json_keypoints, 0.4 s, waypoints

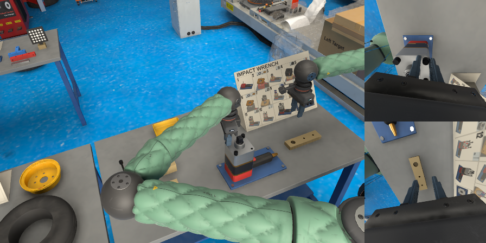R 612 -196 171, 0 0 -100, 98 -19 0, 34. L 639 163 189, 0 0 -100, 91 -41 0, 22. Camera 3 675 1035, 66 -33 -67, -52 -85 -9
{"right": {"points": [611.7, -195.6, 290.6, 585.3, -190.4, 170.6, 637.9, -200.6, 170.6]}, "left": {"points": [639.7, 163.4, 309.1, 658.3, 154.8, 189.1, 620.3, 171.8, 189.2]}}

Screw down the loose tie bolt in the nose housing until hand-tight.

{"right": {"points": [611.9, -195.6, 290.5, 585.4, -190.6, 170.5, 638.1, -200.8, 170.4]}, "left": {"points": [639.6, 163.2, 309.3, 652.4, 162.6, 189.3, 625.9, 163.8, 189.4]}}
